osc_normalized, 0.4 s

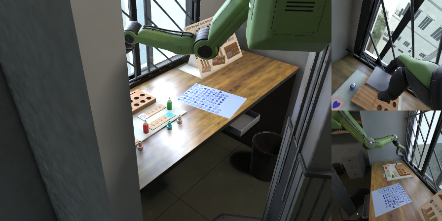R 614 -348 976, 3 4 -100, 83 -56 0, 60, tips 15 8 124, 23 83 125, 7 83 125, -10 43 56. Base. Camera 215 738 1552, 14 -81 -57, -99 -16 -2

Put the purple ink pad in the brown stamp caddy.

[0.001, 0.002, -0.268, 0.000, 0.000, 0.000, 0.07, 0.000, 0.000, 0.000, 0.000, 0.000, 0.000, 0.000, 0.000, 0.000, 0.000, 0.000, 0.000, 0.000, 0.000, 0.000]
